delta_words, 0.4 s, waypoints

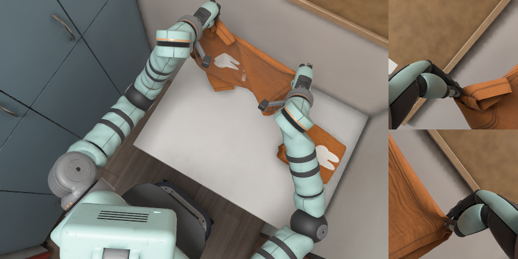R 293 818 349, 24 88 41, 33 -47 82, 0, tips 14 35 103, 17 47 105, 3 45 104. L 54 750 485, 23 88 42, -50 48 -72, 0, tips 11 -39 105, 18 -38 104, 2 -44 106. Base. Camera 1146, 0 97 23, 100 0 0

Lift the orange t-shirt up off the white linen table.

R right 17 up 28 away 30 tipaway 3 ccw 1 tipright 2t503527485i500480490m501491495 L right 16 up 29 away 30 tipaway 3 tipright 2t507466481i497519489m502514492
